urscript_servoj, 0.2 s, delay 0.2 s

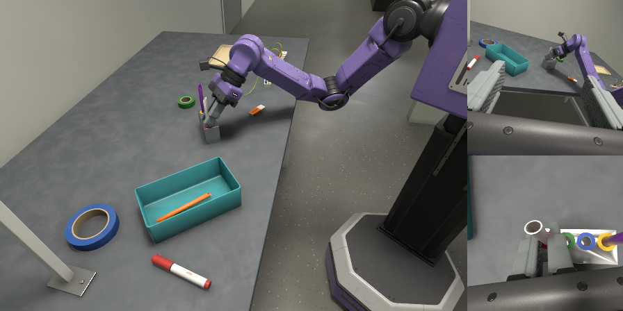R joints 4 26 -147 112 -6 108 -41, 496 -537 84, 61 -16 -78, -25 -97 0, 13. L joints 154 91 31 143 -13 -25 128, 386 92 323, 30 -95 -7, -94 -31 15, 94. Torso joints 748. Camera 855 31 566, -44 -57 -69, -76 65 -6
servoj([0.0769, 0.4517, -2.5590, 1.9483, -0.1003, 1.8898, -0.7120]) # right
rq_move(220) # right
servoj([2.6955, 1.5939, 0.5485, 2.4966, -0.2266, -0.4319, 2.2376]) # left
rq_move(0) # left
set_torso([0.748])

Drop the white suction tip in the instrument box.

servoj([0.1478, 0.5318, -2.5698, 1.9713, -0.1430, 2.0443, -0.7373]) # right
rq_move(236) # right
servoj([2.6952, 1.5946, 0.5482, 2.4963, -0.2264, -0.4328, 2.2371]) # left
